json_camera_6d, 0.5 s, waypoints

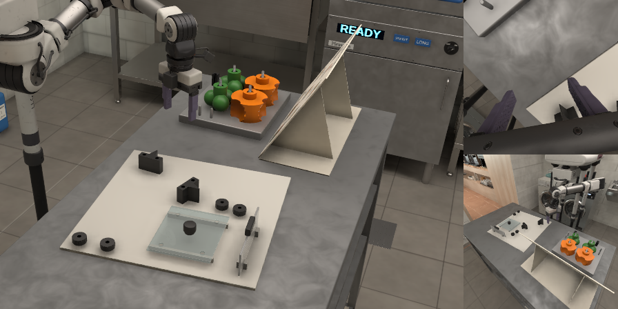R -135 -116 1660, -5 85 52, 75 38 -54, 79. Base. Camera 1760, 5 -85 -52
{"arm": {"position": [-0.135, -0.116, 1.660], "rotation": [0.659, -0.363, 0.659, 0.750, 0.379, -0.541], "gripper": 0.079}, "base": [0.000, 0.000, 0.000]}

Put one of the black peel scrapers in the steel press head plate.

{"arm": {"position": [-0.201, -0.024, 1.567], "rotation": [0.402, -0.453, 0.796, 0.913, 0.259, -0.315], "gripper": 0.076}, "base": [0.000, 0.000, 0.000]}
